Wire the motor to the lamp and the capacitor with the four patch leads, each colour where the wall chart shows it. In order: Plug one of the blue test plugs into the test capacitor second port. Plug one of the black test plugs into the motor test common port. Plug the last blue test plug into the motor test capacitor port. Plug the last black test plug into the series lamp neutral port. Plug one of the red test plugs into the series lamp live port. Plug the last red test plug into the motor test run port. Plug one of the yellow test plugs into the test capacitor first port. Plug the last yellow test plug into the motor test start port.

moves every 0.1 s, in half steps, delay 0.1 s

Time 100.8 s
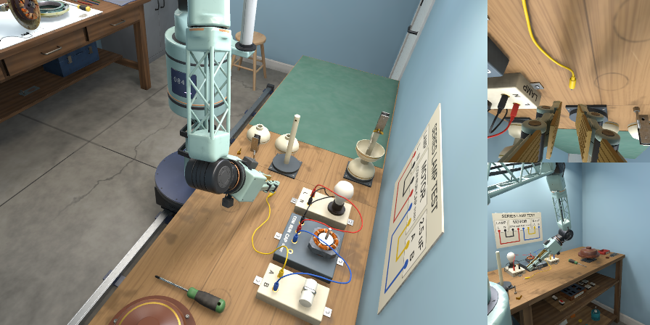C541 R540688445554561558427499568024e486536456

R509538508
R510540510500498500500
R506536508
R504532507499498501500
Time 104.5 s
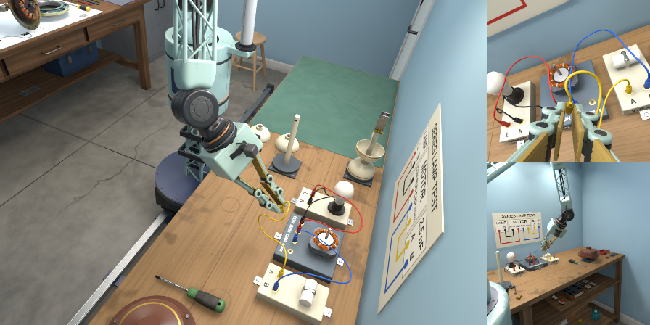C541 R538662399562577488446532422011e479499475

R540552467458476521500
R540576475471482516500
R531584485482492510500
R517570494492498503500
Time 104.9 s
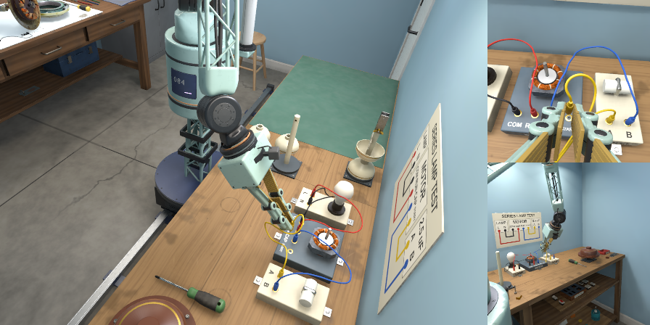C541 R546674392555580478459503409011e489507471

R511554500
R506536500
hold
hold
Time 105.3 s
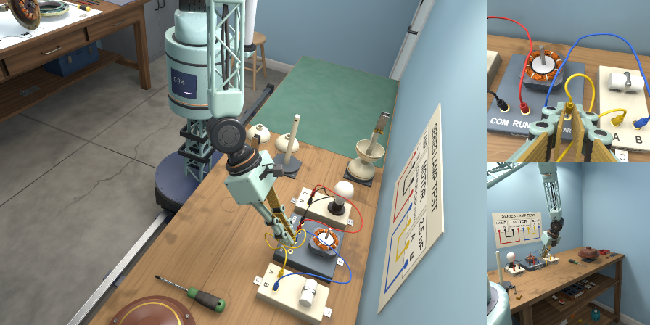C541 R548684392555580476459501409011e490513467

R500500500
hold
hold
hold
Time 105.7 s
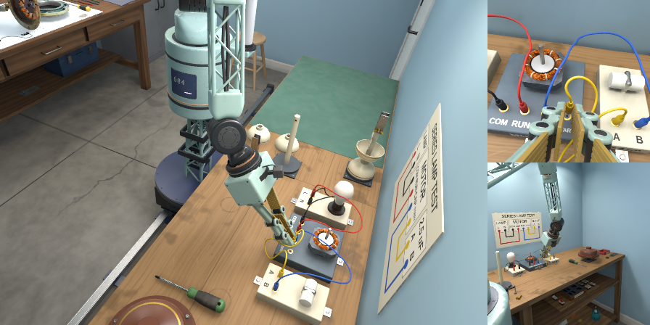C541 R548684392555580476459501409011e491513467

R500502500
R500506500
R500510500
R500512500
R500512500
